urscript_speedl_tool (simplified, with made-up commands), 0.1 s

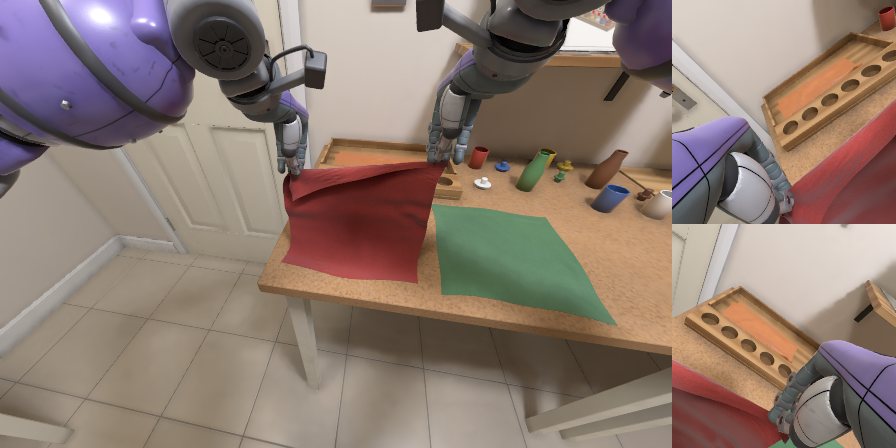R 148 155 316, 0 100 0, 16 0 99, 0, tips 14 51 120, 23 52 124, 4 56 126, -12 49 122. L -66 197 353, 0 100 0, -16 0 -99, 0, tips 15 -47 121, 17 -57 126, 4 -55 124, -12 -51 122. Base. Head 8 42. Camera 362, 0 67 74, 100 0 0

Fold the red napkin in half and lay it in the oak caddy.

right: speedl(in_tool([-0.002, 0.060, 0.053, 0.00, 0.00, 0.00]), a=5)
right: rq_move(255)
right: set_thumb([0.000, 0.000, 0.000])
right: set_index([0.000, 0.000, 0.000])
right: set_middle([0.000, 0.000, 0.000])
right: set_ring([0.000, 0.000, 0.000])
left: speedl(in_tool([-0.002, -0.058, 0.058, 0.00, 0.00, 0.00]), a=5)
left: rq_move(255)
left: set_thumb([0.000, 0.000, 0.000])
left: set_index([0.000, 0.000, 0.000])
left: set_middle([0.000, 0.000, 0.000])
left: set_ring([0.000, 0.000, 0.000])
set_base([0.000, 0.000, 0.00])
set_head([0.00, 0.00])
